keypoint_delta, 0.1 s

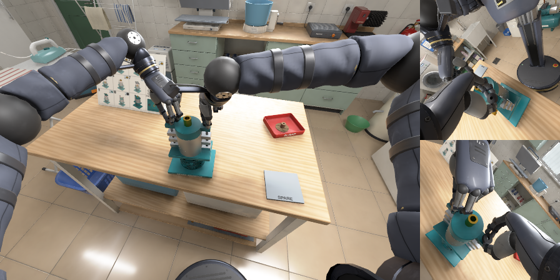R -10 347 396, -1 100 -1, -16 1 99, 19, tips 14 29 124, 23 64 125, 6 62 124, -10 42 56, -22 42 51. L -134 348 413, 1 100 0, -81 1 58, 18, tips 14 -30 124, 24 -64 126, 5 -62 125, -10 -42 56, -22 -41 51. Base. Head -6 48. Camera 586, 0 74 67, 100 0 0

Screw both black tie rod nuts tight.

R498499498489501519515500489t503516495i499492497m500493497r500500500l500500500 L500500499518500498478501502t503482494i499511496m500506497r499499499l500500500 B500500500
